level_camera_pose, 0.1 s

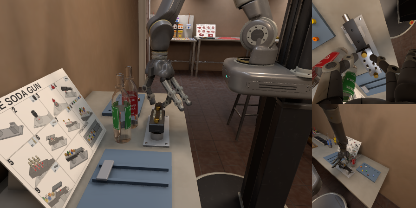R 17 322 800, 0 100 -1, 84 -1 -54, 32, tips 0 -29 176, 30 122 159, 0 27 178, -30 122 160. Base. Camera 451, 1 39 92, 100 -2 0
R504580450500600499584499446032t500500500i500500500m500500500r500500500 B500500500

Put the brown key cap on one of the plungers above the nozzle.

R505577455501600499582499443033i500503497r500503497
